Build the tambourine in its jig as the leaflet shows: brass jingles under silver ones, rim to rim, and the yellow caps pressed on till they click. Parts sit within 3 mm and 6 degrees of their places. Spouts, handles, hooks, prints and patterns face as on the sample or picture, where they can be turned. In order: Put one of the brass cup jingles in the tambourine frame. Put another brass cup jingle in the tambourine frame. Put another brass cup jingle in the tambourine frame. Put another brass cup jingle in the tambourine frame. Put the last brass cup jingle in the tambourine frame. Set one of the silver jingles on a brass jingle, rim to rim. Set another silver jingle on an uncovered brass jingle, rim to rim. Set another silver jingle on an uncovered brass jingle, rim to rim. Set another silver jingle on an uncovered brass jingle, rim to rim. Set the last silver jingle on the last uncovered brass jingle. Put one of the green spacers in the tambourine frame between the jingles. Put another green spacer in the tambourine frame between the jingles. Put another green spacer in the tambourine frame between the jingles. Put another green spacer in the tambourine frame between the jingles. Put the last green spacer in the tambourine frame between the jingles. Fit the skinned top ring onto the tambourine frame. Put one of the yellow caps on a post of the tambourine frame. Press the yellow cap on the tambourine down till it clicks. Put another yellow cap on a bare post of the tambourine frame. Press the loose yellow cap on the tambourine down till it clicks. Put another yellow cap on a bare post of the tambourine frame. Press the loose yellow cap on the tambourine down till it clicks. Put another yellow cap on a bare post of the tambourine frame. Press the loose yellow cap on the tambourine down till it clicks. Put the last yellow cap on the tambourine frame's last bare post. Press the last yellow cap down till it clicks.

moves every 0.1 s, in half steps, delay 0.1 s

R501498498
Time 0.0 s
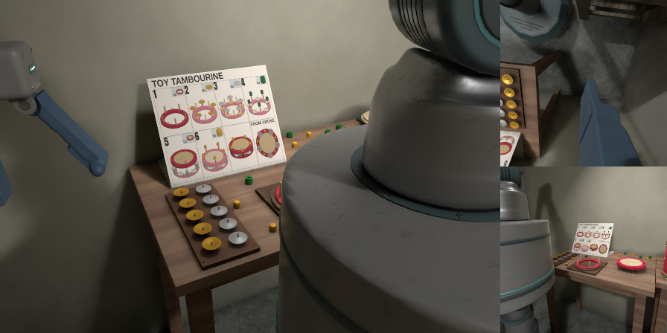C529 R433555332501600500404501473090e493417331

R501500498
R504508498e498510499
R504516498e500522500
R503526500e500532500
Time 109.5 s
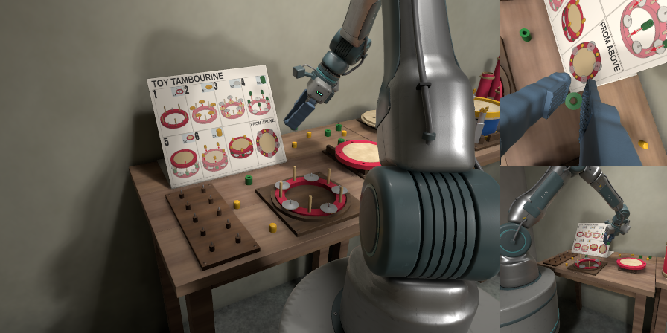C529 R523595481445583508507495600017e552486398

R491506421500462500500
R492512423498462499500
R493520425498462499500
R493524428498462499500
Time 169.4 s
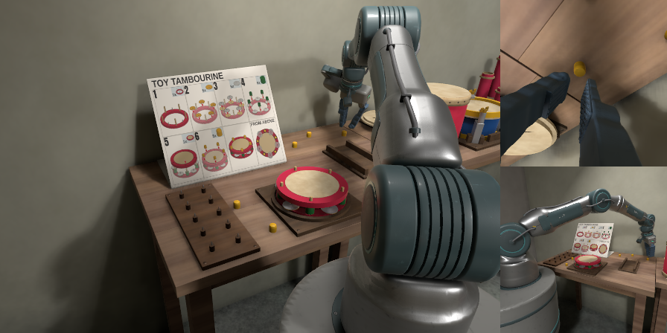C529 R577617534503596528418487556019e561528425

hold
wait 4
R497496498
hold
hold
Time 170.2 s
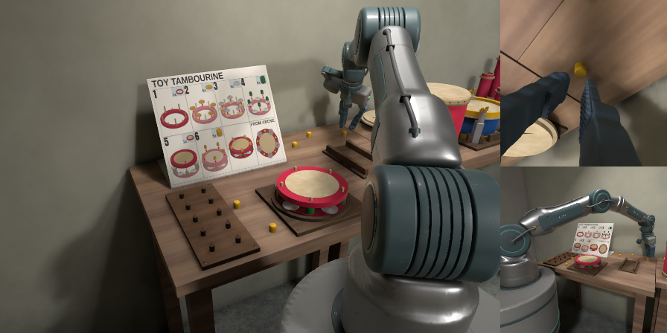C529 R577618534504596528418487556019e561528425

hold
R497506498
R496516499
R496522499
R498520499
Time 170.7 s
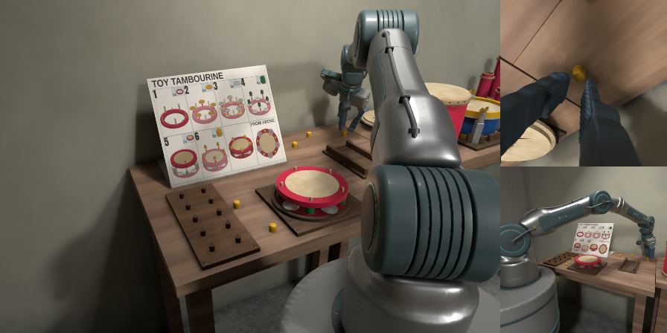C529 R576621535504596528418487556019e561530426

R498514496
R500508497
hold
hold
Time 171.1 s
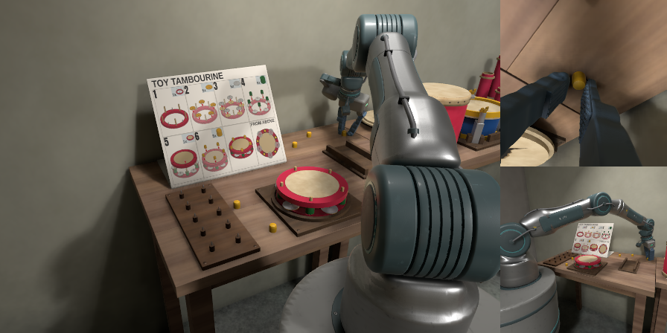C529 R576624535503596528418487556019e561531427

R500496497500500500495
hold
hold
hold
R498496496
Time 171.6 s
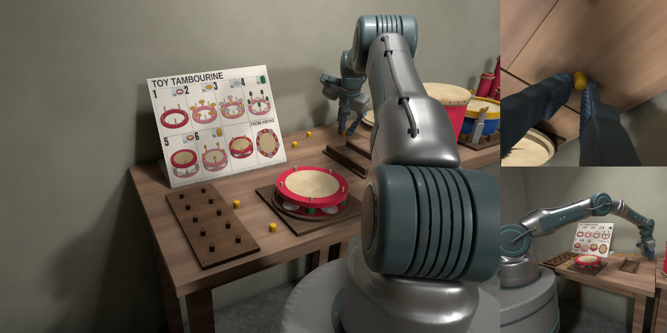C529 R576624535503596528418487556015e561531427

R498490496
R497484498
R498474499
R500470497
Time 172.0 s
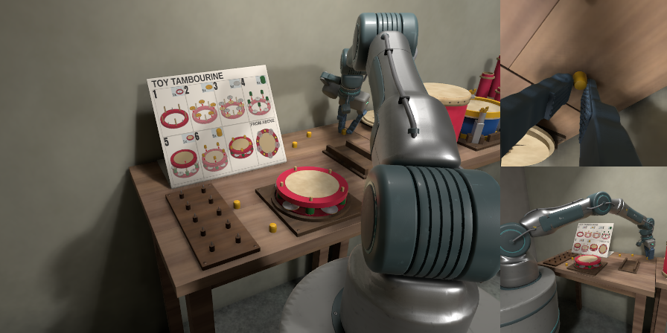C529 R576621535503596528418487556015e561530426

R500478497
hold
hold
hold
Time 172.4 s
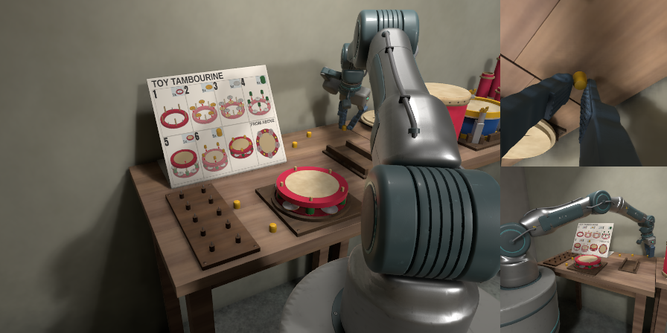C529 R576619535503596528418487556015e561529426

R496484489
R492470478501498498500
R484450459501488498500
R476442437500478500500
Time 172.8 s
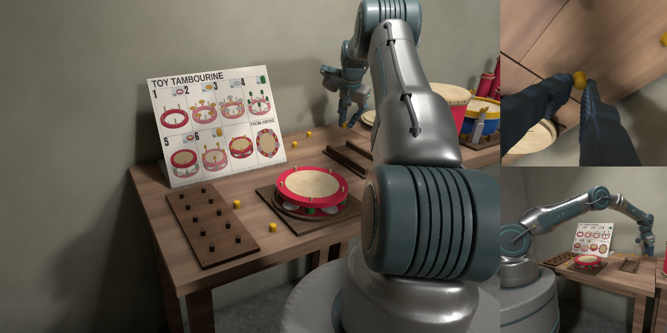C529 R575613530503596529416487553015e560520422

R468448418500472500500
R463464405499470502500
R460482396499470502500
R459492394497470500500
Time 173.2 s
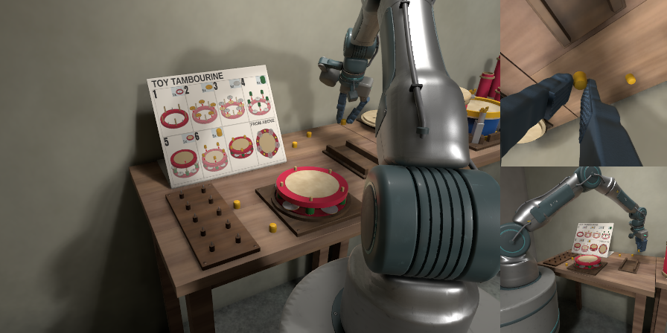C529 R567605511496596529407486533015e558498408

R459498394497468500500
R459498394497468500500
R459498394497470500500
R456498394499470502500
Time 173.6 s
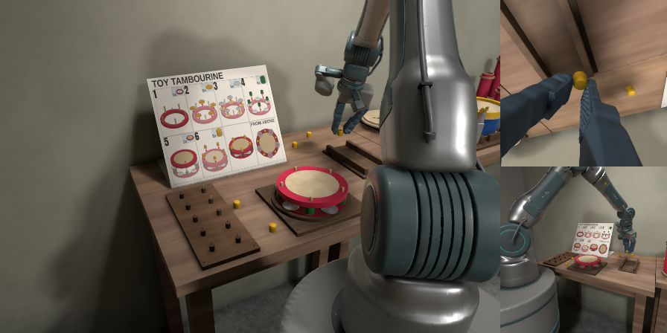C529 R558605488490596527401487511015e555485395

R458500392499468502500
R459498394498468499500
R460498396498470499500
R460500399497472500500
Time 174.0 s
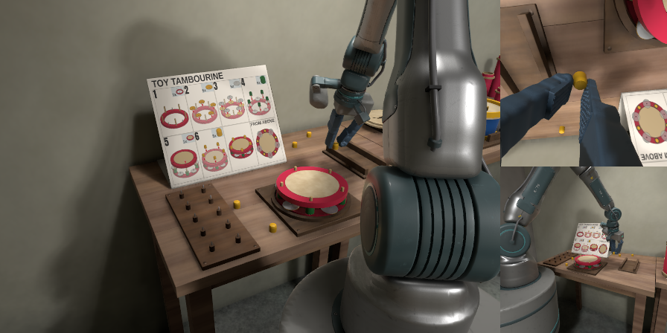C529 R550605465484596525402487487015e552475382

R467502413497478500500
R473502430499486502500
R482502452
R490502471
